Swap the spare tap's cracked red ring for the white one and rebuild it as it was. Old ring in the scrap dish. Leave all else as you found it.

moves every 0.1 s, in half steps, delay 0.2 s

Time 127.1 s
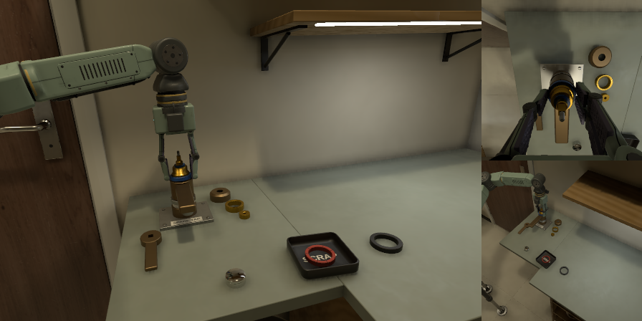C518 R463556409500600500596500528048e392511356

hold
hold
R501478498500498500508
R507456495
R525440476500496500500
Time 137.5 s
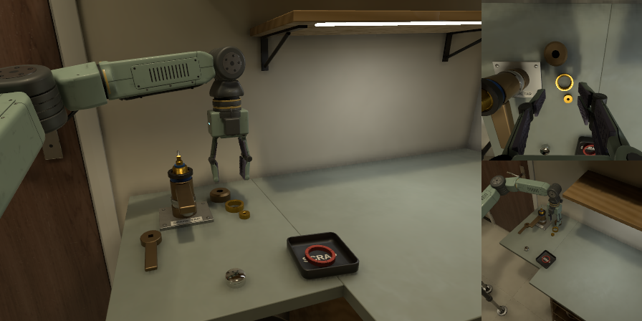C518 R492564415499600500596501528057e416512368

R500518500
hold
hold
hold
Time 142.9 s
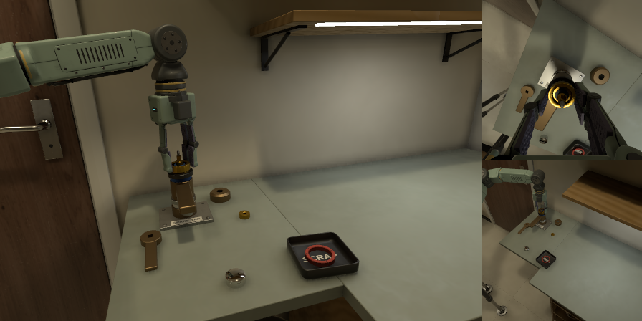C518 R463550409500600500579500561045e393504354

R500502500499626502500e502514507
R500502500499628502500e502498501
R500502500499630502500
R500502500499630502500e502500501
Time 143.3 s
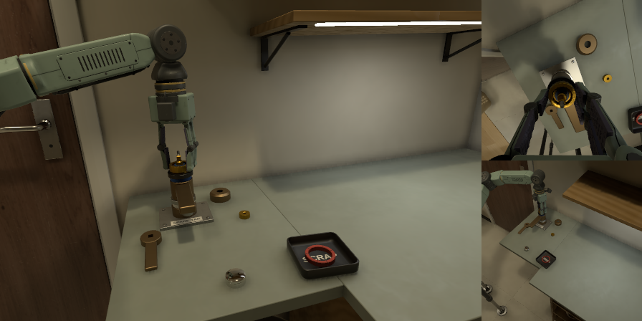C518 R463550409500600500597500478045e393510356

R501502498500626500500e501494498
R501502498500628500500
R501502498500630500500e500500500
R501502498500630500500e500498500
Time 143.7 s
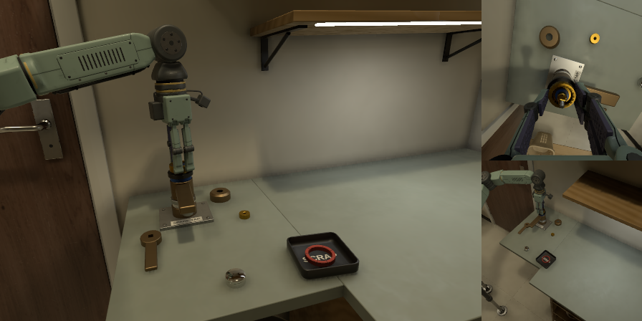C518 R463550409501600500543500410045e393509356

R500502500500626500500
R500502500500626500500e500500500
R500502500500628500500
R500502500502630501500e500494497
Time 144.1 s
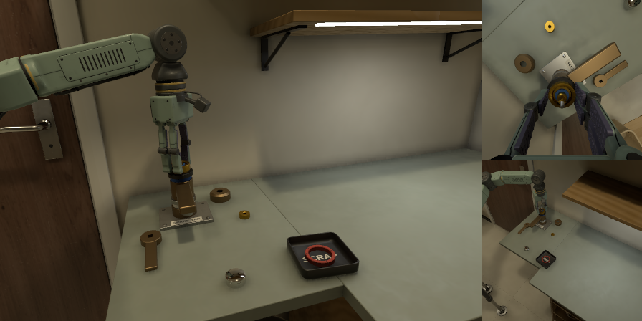C518 R463551409500600500456500410045e393510356

R498502499500624500500e498492496
R498500499500620500500
R498500499500608500500
R500500500500568500500
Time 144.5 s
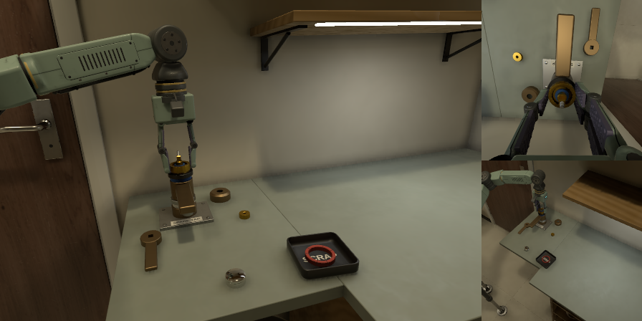C518 R464551409500600500402500479045e393509356

hold
hold
hold
R500500500500500500510
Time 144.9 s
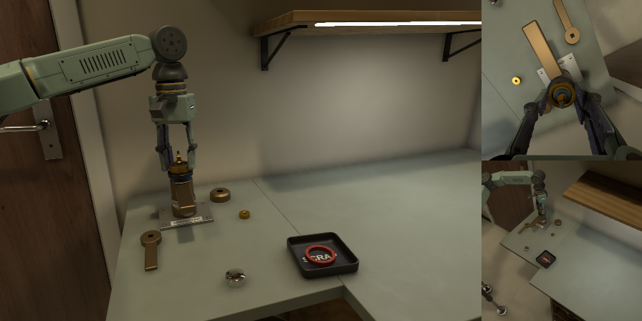C518 R464551409500600500402500519045e393512357

R500500500500500500504
hold
hold
R500500500500484500500
R500500500500454500500
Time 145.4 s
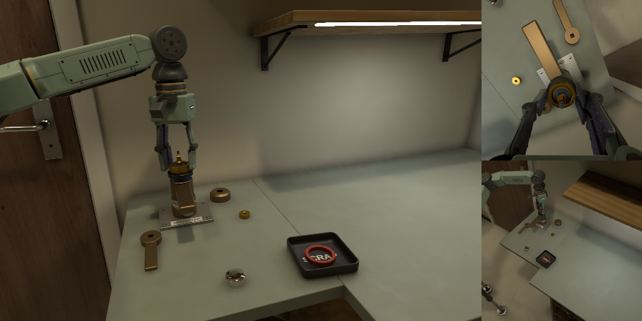C518 R463551409500600500402500519049e393512357

R500500500500420500500
R500500500500392500500
R500500500500380500500
R500500500500374500500e501464486
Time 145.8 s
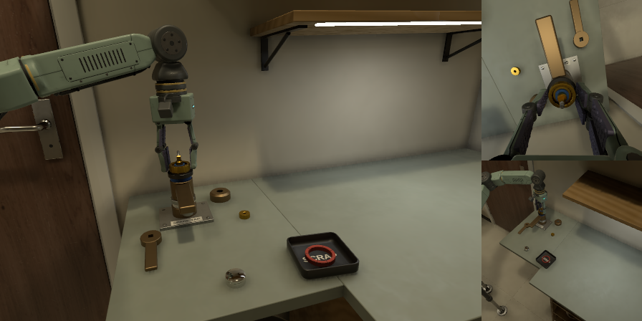C518 R464551409500600500401500489049e393510356

R500500500500372500500
R500500500500374500500
R500500500500372500500e502480491
R499500502500372500500e499490494
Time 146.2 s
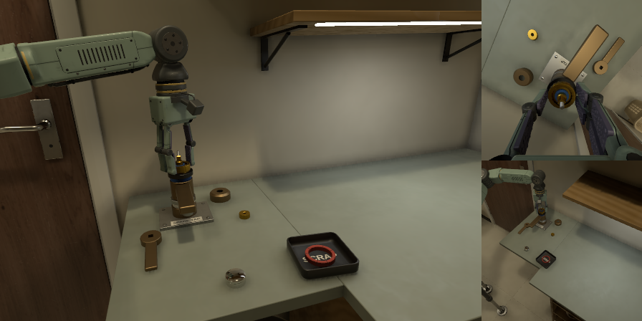C518 R464551409500600500444500417049e393503354

R498500499500372500500e497504500
R498500499500374500500e497504500
R500500500500372500500e498500499
R500500500502374501500e500502500
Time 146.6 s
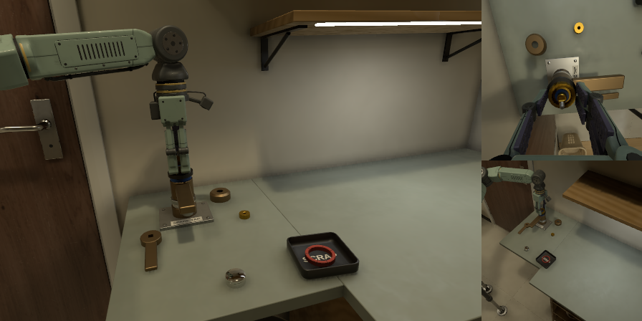C518 R463551409500600500530500405049e394500353

R500500500502372501500
R500500500500370500500e499504502
R500498500501370498500
R500502500500374500500e497510503
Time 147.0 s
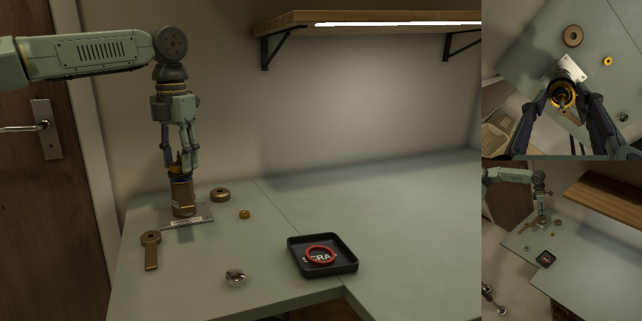C518 R463551409500600500593500464049e394500352

R500500500500374500500e500502500
R502500501500374500500e500508503
R500500500500380500500e500500500
R501500498500402500500
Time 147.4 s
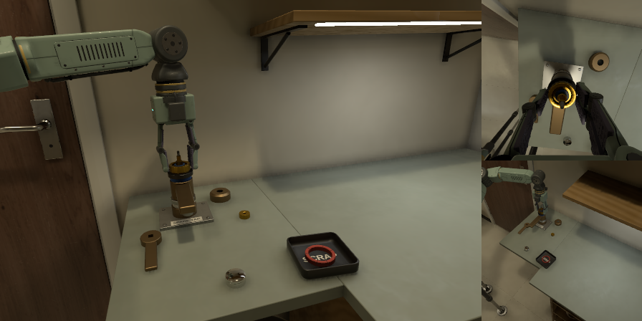C518 R463551409500600500587500550049e393501353

R500500500500424500500
R500500500500450500500e500498500
R499500502500470500491
R500502500500488500500e497510503
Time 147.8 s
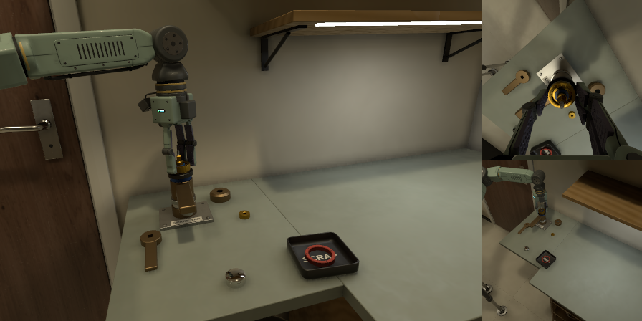C518 R464551409500600500532500595049e394499352

hold
hold
hold
R500500500500500500494
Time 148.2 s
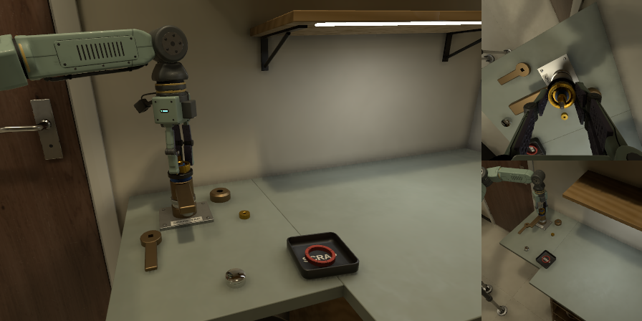C518 R463551409500600500519500598046e394500352

R500500500500524500500
R500500500500564500500
R502500501500600500500
R502500501500618500500
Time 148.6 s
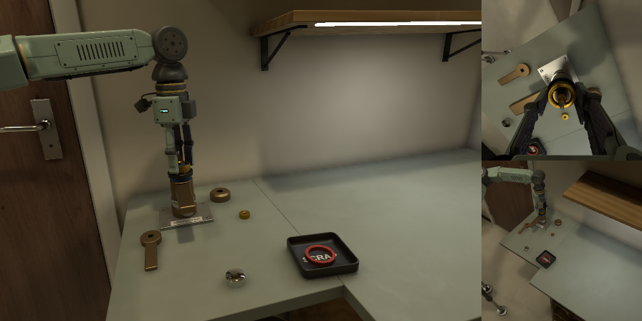C518 R463551409500600500524500597045e393501353

R500500500500626500500
R500500500500630500500
R500500500500630500500
R501500498500628500500e501512506
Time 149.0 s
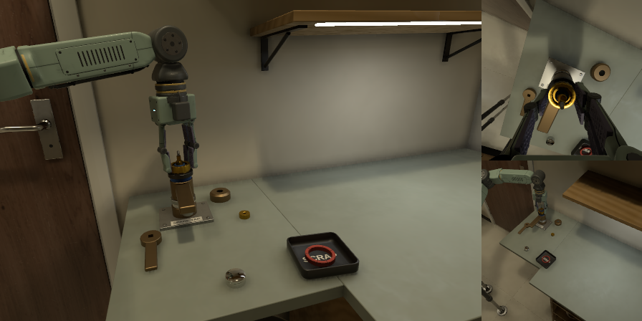C518 R463551409500600500585500553045e393506355

R501500498499628502500
R501500498499628502500e502508504
R500500500499630502500e501494498
R500500500500626500500
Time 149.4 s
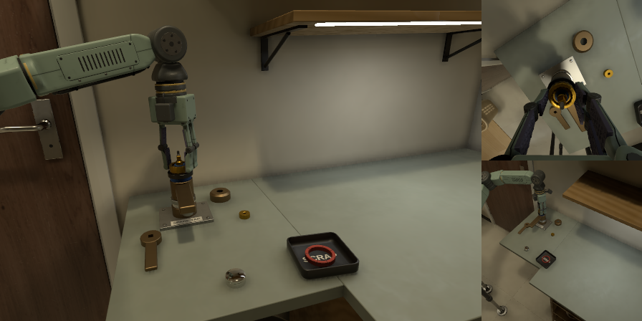C518 R463551409500600500594500466045e393510356

R500500500500626500500e500502500
R500500500500626500500e500494497
R498500499500628500500
R498500499499628502500e502500501
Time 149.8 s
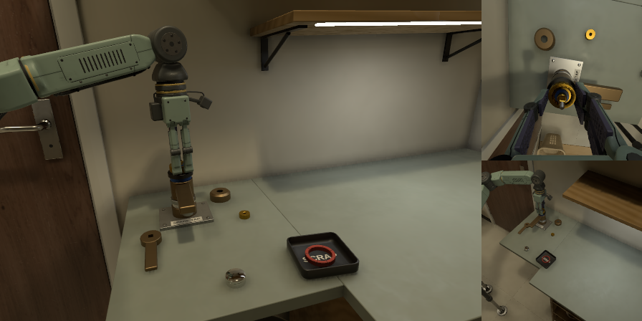C518 R464551409500600500532500405045e393511356

R500500500499626502500e501494498
R500500500500626500500
R500500500500628500500e500494497
R500500500500628500500
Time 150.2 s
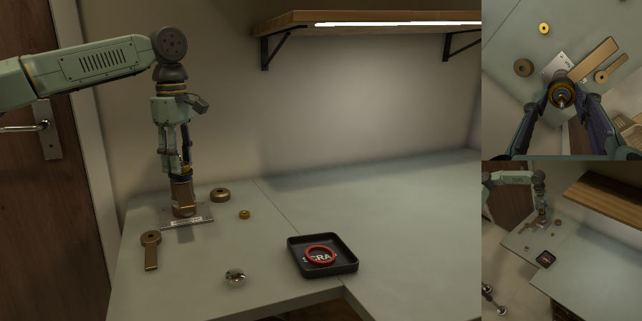C518 R464551409500600500446500416045e393510356

R500500500500626500500e500506503
R500500500500618500500e500498500
R499500502502588501500e499484494
R499500502502546501500
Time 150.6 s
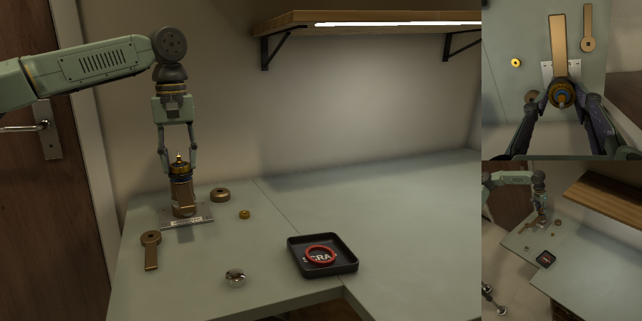C518 R464551409500600500401500490045e393511356

hold
hold
hold
R500500500500498500510
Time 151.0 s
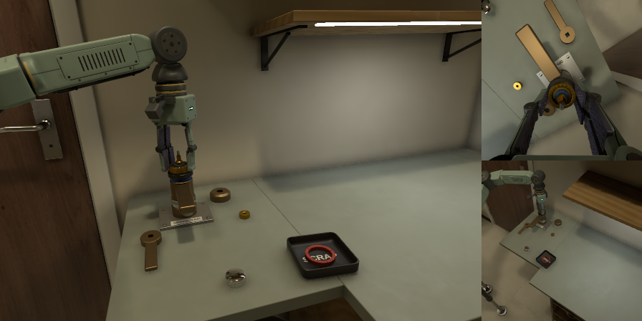C518 R464551409500600500405500530045e393509356

R500500500500498500504
hold
hold
R500500500502480501500
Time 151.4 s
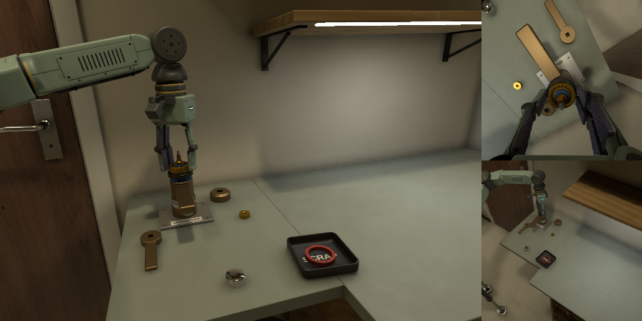C518 R463551409501600500404501529050e392509356

R500500500500444500500
R500500500500408500500
R500500500500388500500
R500498500500378500500
